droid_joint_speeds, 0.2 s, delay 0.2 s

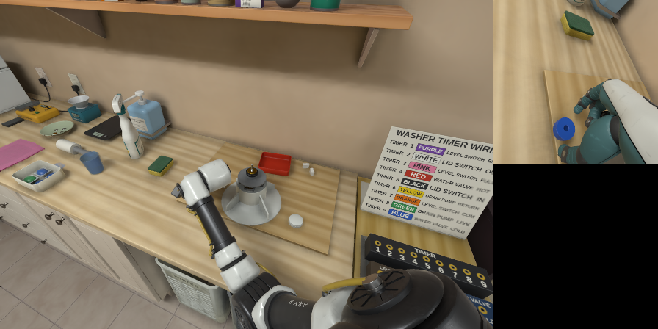R joints 25 -3 93 -6 -80 4, 564 -223 945, 0 0 -100, 100 -8 0, 32, tips 15 15 124, 15 79 125, 6 44 74, -10 39 64, -22 39 59. Torso joints 424. Base. Head -35 40. Camera 64 -52 1537, 62 -44 -65, -57 -82 0

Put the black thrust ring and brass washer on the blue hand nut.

[0.03, 0.75, 0.54, 0.91, -0.53, 0.36, 0.66, 0.000, 0.000, 0.000, 0.000, 0.000, 0.000, 0.000, 0.000, 0.000, 0.000, 0.005, 0.000, 0.000, 0.000, 0.000, 0.000, 0.000, 0.000, 0.00, 0.00, 0.00]
